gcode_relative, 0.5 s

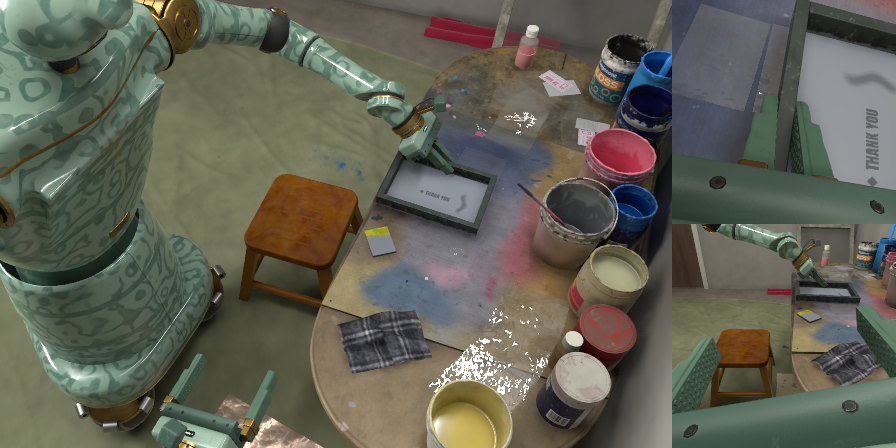R 544 -188 214, -8 99 -7, 96 9 25, 110. L 660 490 33, 75 3 -66, 2 -100 -1, 12. Camera 831 -437 1012, -27 55 -79, 90 43 -1

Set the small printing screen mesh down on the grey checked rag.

T2 G91 G1 X-0.6 Y0.1 Z22.6 A0.0 B0.0 C0.0 S0.0
